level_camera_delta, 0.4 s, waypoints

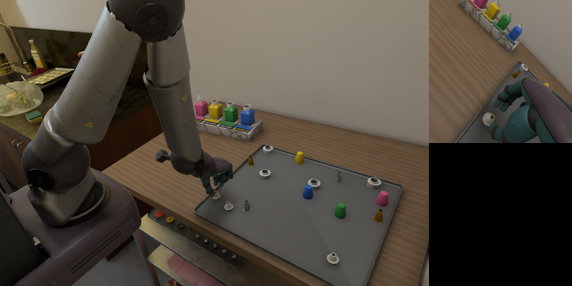R -63 576 676, 3 100 7, 42 -7 90, 28, tips 15 25 124, 24 68 125, 6 68 125, -10 41 66, -22 39 60. Base. Camera 627, -6 53 85, 99 11 0

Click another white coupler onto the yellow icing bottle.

R500517503500500500489t500506500i500493500m500492500r500500500l500499499 B500500500
